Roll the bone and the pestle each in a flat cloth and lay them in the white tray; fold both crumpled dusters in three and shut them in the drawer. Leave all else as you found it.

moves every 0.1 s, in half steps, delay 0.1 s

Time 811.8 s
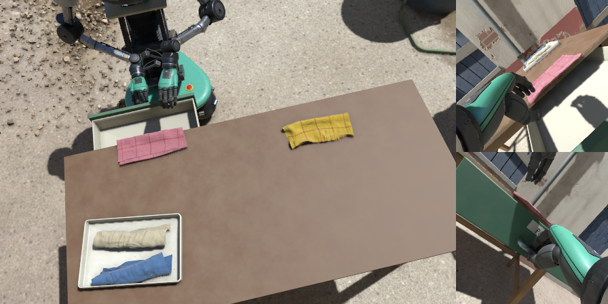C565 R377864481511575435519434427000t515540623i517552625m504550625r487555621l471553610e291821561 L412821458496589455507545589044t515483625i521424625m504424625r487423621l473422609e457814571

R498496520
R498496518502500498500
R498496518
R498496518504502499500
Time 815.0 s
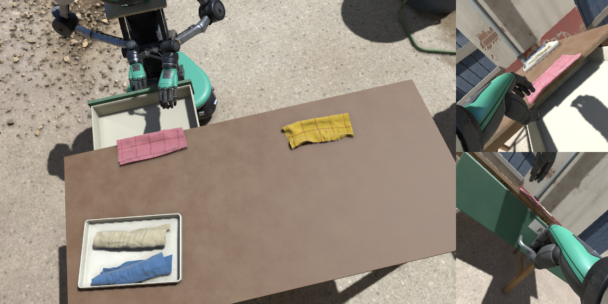C565 R373864500507583445522445419000t515541623i517553625m504551625r487556621l471553610e284819571 L412821457496589455507545589044t515483625i521424625m504424625r487423621l473422609e457814571

R499498504500500500500
hold
hold
hold
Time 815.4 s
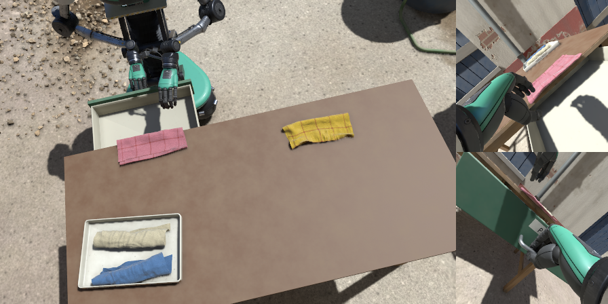C565 R373865500507584445523445419000t515541623i517553625m504551625r487555621l471553610e284818571 L412821458496589455507545589044t515483625i521424625m504424625r487423621l473422609e457814571

hold
R500498502500500500500
hold
hold
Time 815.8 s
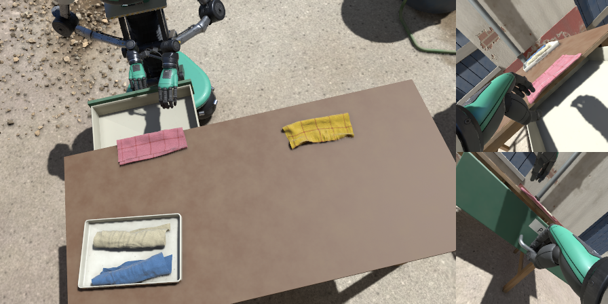C565 R373865500506583445523445419000t515541623i517552625m504550625r487555621l471552610e284819571 L412821458496589455507545589044t515483625i521424625m504424625r487423621l473422609e457814571

hold
R500498502
R500500500500500500500
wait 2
Rt503523488i503485493
